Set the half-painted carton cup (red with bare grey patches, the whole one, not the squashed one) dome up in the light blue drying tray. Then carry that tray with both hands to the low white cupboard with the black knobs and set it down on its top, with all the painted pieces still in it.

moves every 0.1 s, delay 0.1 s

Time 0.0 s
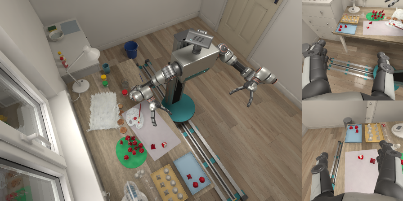C559 R523807392551552432418505443126t500425645i523574647m500574647r477574647e467845472 L665785421440555442437512577126t500576645i523426647m500426647r477426647e725820498

hold
B501500498
B504500493
B508500487
B513500480
B517500473
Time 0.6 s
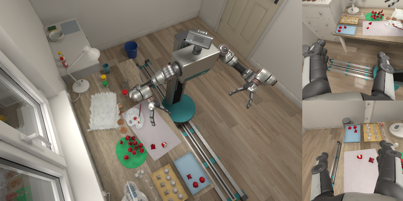C559 R519807392549552430416505446126t500425645i523574647m500574647r477574647e466845473 L662785416438555444440512579126t500576645i523426647m500426647r477426647e725820489

B521501467
B525502461
B530503455
B535504449
B539506444
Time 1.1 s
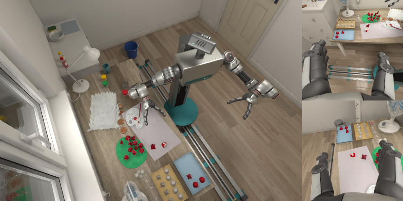C559 R506807391537552423409505460126t500425645i523574647m500574647r477574647e466845480 L651785393430555455453512588126t500576645i523426647m500426647r477426647e724820455

B543509439
B547512434
B551515431
B554519427
B556524424
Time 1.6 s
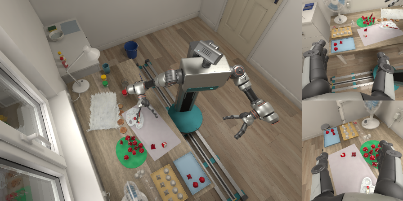C559 R491807393516552416401505484126t500425645i523574647m500574647r477574647e476845490 L631785358421555474477512597126t500576645i523426647m500426647r477426647e719820400

B558528422
B559533420
B558538418
B556541417
B554545417
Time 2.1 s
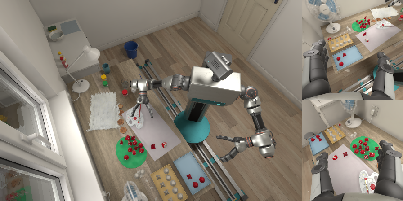C559 R485807401490552415401505515126t500425645i523574647m500574647r477574647e500845497 L608785324417555500508512599126t500576645i523426647m500426647r477426647e704820337

B551549417
B547551417
B542553419
B537554421
B533553423
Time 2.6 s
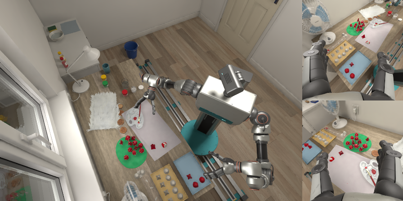C559 R493807414464552422411505545126t500425645i523574647m500574647r477574647e537845501 L586785303421555526538512592126t500576645i523426647m500426647r477426647e681820286

B528552426
B523550429
B519548433
B514544437
B511540442
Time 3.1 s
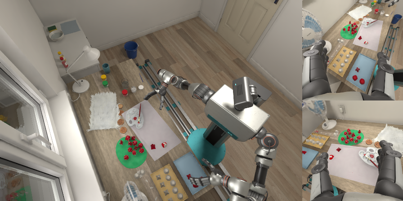C559 R510807428445552435426505567126t500425645i523574647m500574647r477574647e576845501 L570785296430555546561512578126t500576645i523426647m500426647r477426647e658820255

B509536447
B506532452
B503528458
B502524464
B502519470
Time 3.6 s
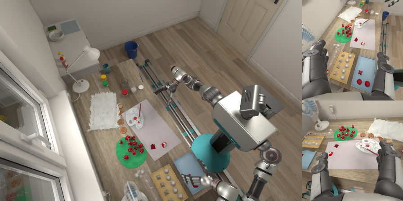C559 R526807439434552445439505579126t500425645i523574647m500574647r477574647e604845498 L563785298439555557574512566126t500576645i523426647m500426647r477426647e641820242

B501514477
B500510483
B500506490
hold
hold
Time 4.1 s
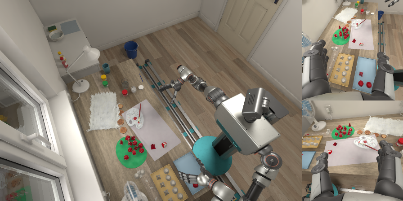C559 R532807442431552449443505582126t500425645i523574647m500574647r477574647e612845497 L560785300443555561577512562126t500576645i523426647m500426647r477426647e635820239

hold
hold
hold
hold
Ri500506498r500506498
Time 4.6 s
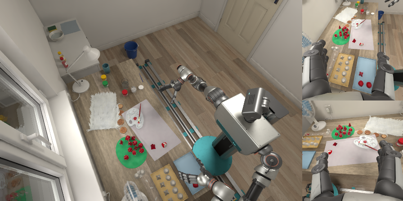C559 R532807442431552449443505582126t500425645i523574647m500574647r477574647e612845497 L560785300443555561577512562126t500576645i523426647m500426647r477426647e636820239

Ri500516492r500516492
Ri500516492r500516492
Ri500522486r500522486
Ri500516488r500516488
Ri500509493r500509493
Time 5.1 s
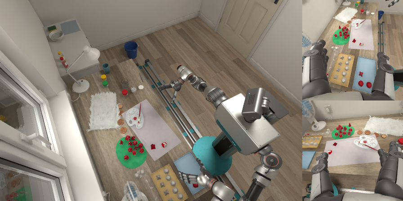C559 R532807442431552449443505582126t500424645i523598633m500574647r477598633e612845497 L560785300443555561577512562126t500576645i523426647m500426647r477426647e636820239

Ri500504496r500504496
hold
R500501499t500503500m500497500 Lt500496500i500504500m500504500r500504500
R498504494501500499500t500509500m500491500 L502503498500499499500t500491500i500509500m500509500r500509500
R494508489502501498500t500512500m500488500 L505507496500498499500t500488500i500512500m500512500r500512500
R486512483502502497500t500511500m500489500 L509511493500496498500t500490500i500511500m500511500r500511500
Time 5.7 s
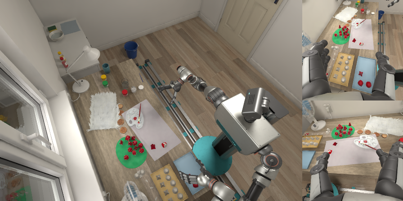C559 R530809439432554450444505583115t500432646i523598633m500565647r477598633e611844498 L561787299442556560576512563115t500568645i523435647m500435647r477435647e637821238

R479517478503502496500t500509499m500490499 L512515490500494496500t500492500i500511500m500511500r500511500
R473521472504502495500t500507499m500489499 L514519487499493495500t500493500i500504500m500504500r500504500
R470524466504502494500t500506500m500489500 L516523486499493495500t500494500i500504500m500504500r500504500
R473525461504502494500t500506500m500488500 L518524485499492495500i500499500m500499500r500499500
R479525457504502495500t500507500m500487500 L518523485499492495500t500497501i500505500m500505500r500505500
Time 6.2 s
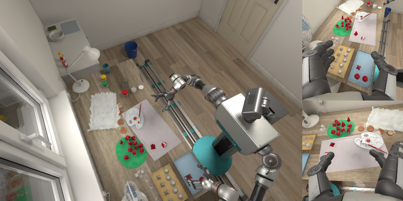C559 R517822423436563457447505585088t500443645i523598633m500548647r477598633e595833502 L569798292439561551568507573096t500558646i523444647m500444647r477444647e650825234

R487525454503502496500t500508500m500488500 L518523485499492495500t500502499i500502500m500502500r500502500
R495525453503502496500t500509500m500488500e455472492 L517523485500492494500t500498499i500499500m500499500r500499500
R501526453503502495500t500509500m500495500e454486481 L517523485500492494500t500487500i500506500m500506500r500506500e528508496
R506526454503502495500t500509500m500495500e459509467 L517523485499492495500t500498500i500501500m500501500r500501500
R512526455504501495500t500509500m500497500e466529456 L517523485499492495500t500495500i500503500m500503500r500503500
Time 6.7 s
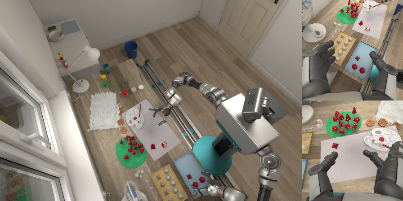C559 R514836398440571464452504588063t500454645i523598633m500535647r477598633e571825493 L579811283439568541556501583085t500551646i523448647m500448647r477448647e666829231

R518526456504501495500t500509500m500497500e474536451 L518523486499492494500t500503500i500499500m500499500r500499500
R523526458504502495500t500511500 L518523486499492494500
R526527461504502495500t500507499i500503497m500486497r500503497 L518523485499492495500
R526530464504502494500t500501500i500504496m500499500r500504496e488521459 L518523485499492495500
R523532468504502494500t500503499m500499500e486508467 L517523486500492495500t500501499
